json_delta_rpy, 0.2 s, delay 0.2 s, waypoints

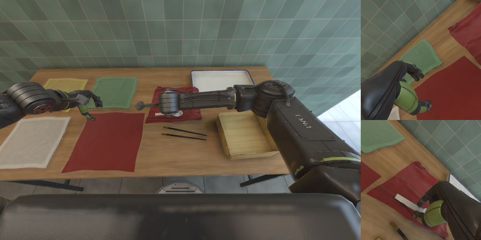R 467 58 70, 1 -1 -100, 100 8 1, 3, tips 15 33 125, 16 58 126, 6 45 63, -10 43 56, -22 42 51. L 421 356 140, 0 0 -100, -100 0 0, 55, tips 15 -12 124, 24 -82 125, 7 -82 125, -10 -40 66, -21 -39 60. Base. Head 0 57. Camera 92 3 585, 54 0 -84, 0 -100 0

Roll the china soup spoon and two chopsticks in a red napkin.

{"right": {"position": {"x": 51.5, "y": 0.0, "z": -11.5}, "rotation": {"roll": 0.2, "pitch": -0.2, "yaw": -0.2}, "grip": 0.00, "thumb": {"thumb_x": 1.9, "thumb_y": 15.7, "thumb_z": -5.0}, "index": {"index_x": 3.0, "index_y": -14.8, "index_z": -5.0}, "middle": {"middle_x": -0.1, "middle_y": 0.1, "middle_z": 0.7}, "ring": {"ring_x": -0.1, "ring_y": 0.3, "ring_z": -0.2}, "little": {"little_x": 0.7, "little_y": -1.0, "little_z": -0.1}}, "left": {"position": {"x": 0.1, "y": -0.6, "z": 0.4}, "thumb": {"thumb_x": 0.1, "thumb_y": -0.3, "thumb_z": 0.0}, "index": {"index_x": -0.1, "index_y": 0.3, "index_z": 0.0}, "middle": {"middle_x": 0.0, "middle_y": -0.1, "middle_z": 0.0}, "ring": {"ring_x": -0.1, "ring_y": -1.0, "ring_z": -0.6}, "little": {"little_x": 0.2, "little_y": 0.0, "little_z": 0.0}}, "base": {"forward": -0.2, "left": -0.3, "turn_left": 0.0}, "head": {"pan": -0.5, "tilt": -0.1}}
